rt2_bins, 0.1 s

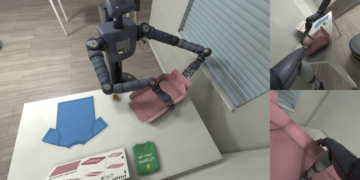R 656 71 813, 31 10 -94, 90 28 33, 96, tips 26 -29 116, 22 113 121, 4 115 124, -13 114 119, -30 109 99. L 530 411 846, 4 -26 -97, -16 95 -26, 96, tips 16 31 114, 25 -138 103, 4 -144 111, -17 -139 104, -37 -122 87. Base. Camera 856 -403 1677, -42 32 -85, 54 84 5

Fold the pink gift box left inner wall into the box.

0 128 128 125 128 128 128 0 128 128 128 128 128 128 128 128 128 128 128 128 128 128 128 128 128 128 128 128 128 0 128 128 128 128 128 128 128 128 128 128 128 128 128 128 128 128 128 128
